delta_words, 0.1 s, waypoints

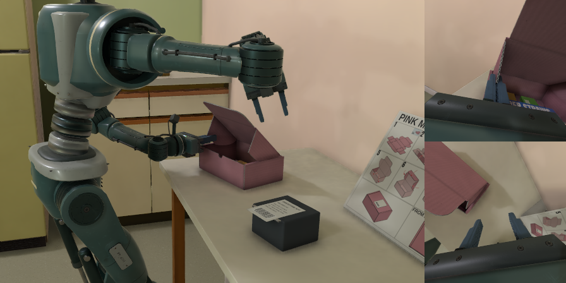R 174 299 1311, 31 92 23, 95 -31 -7, 58. L 4 437 1548, 81 -2 59, 59 -3 -81, 2. Base. Camera 1320, 0 28 96, 100 -1 0

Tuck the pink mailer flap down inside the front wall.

R left 8 up 14 away 13 tipnear 5 ccw 8 tipleft 2 L down 3 tipnear 2 tipleft 1 close 2 B500500500
